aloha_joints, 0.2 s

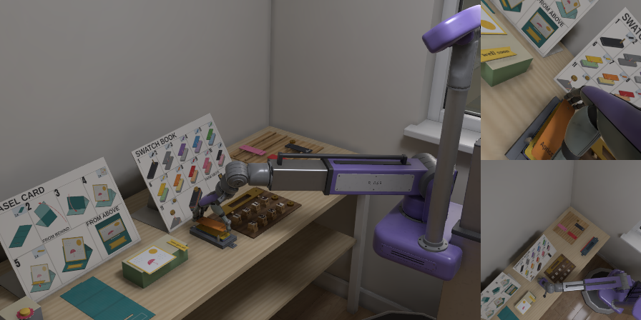R joints -45 96 155 -23 -72 42, 593 462 51, -8 -5 -100, 99 8 -8, 93, tips 16 -20 117, 22 113 114, 5 111 121, -12 109 118, -29 101 98. Torso joints 500. Base. Camera -493 1775 1135, 53 -72 -45, -81 -59 0
[-0.783, 1.668, 0.155, -0.402, -1.261, 0.730, 1.00, 0.016, -0.020, 0.117, 0.022, 0.113, 0.114, 0.005, 0.111, 0.121, -0.012, 0.109, 0.118, -0.029, 0.101, 0.098, 0.500, 0.000, 0.000, 0.000]

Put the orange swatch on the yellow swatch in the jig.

[-0.784, 1.656, 0.154, -0.405, -1.249, 0.736, 1.00, 0.015, -0.017, 0.117, 0.021, 0.110, 0.115, 0.004, 0.105, 0.122, -0.012, 0.105, 0.119, -0.029, 0.101, 0.098, 0.500, 0.000, 0.000, 0.000]
